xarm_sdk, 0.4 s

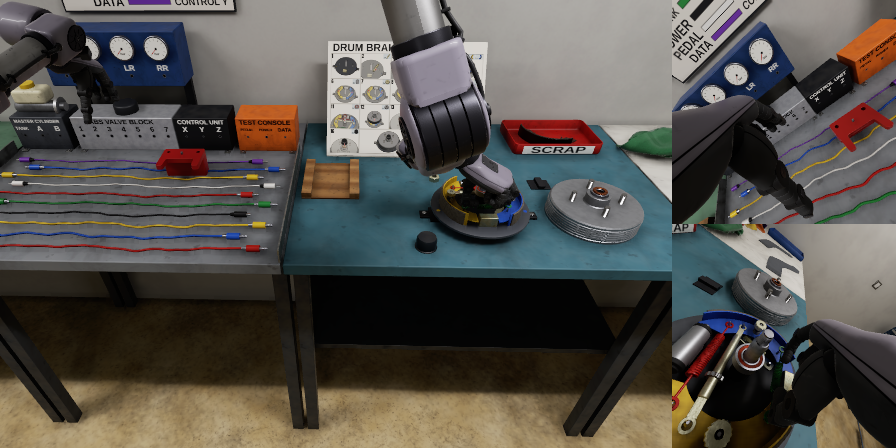R 187 -519 62, 0 -8 -100, -19 -98 8, 21, tips 15 22 109, 23 70 110, 5 45 63, -12 43 56, -28 40 51. L 335 328 220, 0 0 -100, -100 0 0, 96, tips 15 12 123, 26 -105 124, 5 -106 125, -16 -106 122, -40 -102 103. Base. Camera -586 -227 635, 78 3 -63, 3 -100 -1
right.set_servo_cartesian([187.5, -518.9, 62.3, 175.6, -0.7, -10.9])
right.set_gripper_position(183)
right.move_thumb(15.3, 21.6, 108.6)
right.move_index(23.0, 69.8, 110.0)
right.move_middle(5.0, 44.7, 63.1)
right.move_ring(-11.8, 43.3, 55.8)
right.move_little(-27.8, 40.4, 51.1)
left.set_servo_cartesian([334.7, 327.9, 220.3, -180.0, 0.0, -90.0])
left.set_gripper_position(850)
left.move_thumb(15.0, 12.0, 123.1)
left.move_index(25.9, -105.4, 124.4)
left.move_middle(5.0, -106.2, 125.3)
left.move_ring(-16.1, -106.3, 121.7)
left.move_little(-39.7, -102.0, 103.2)
base.move(0.0, 0.0, 0.0)

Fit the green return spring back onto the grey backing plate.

right.set_servo_cartesian([187.4, -520.1, 58.7, 175.7, -0.8, -10.9])
right.set_gripper_position(47)
right.move_thumb(16.3, 27.6, 106.8)
right.move_index(23.0, 62.9, 107.1)
right.move_middle(5.0, 44.7, 63.0)
right.move_ring(-11.6, 42.7, 56.6)
right.move_little(-27.6, 40.4, 51.1)
left.set_servo_cartesian([334.6, 327.7, 220.6, -180.0, 0.0, -90.0])
base.move(0.1, 0.1, 0.0)
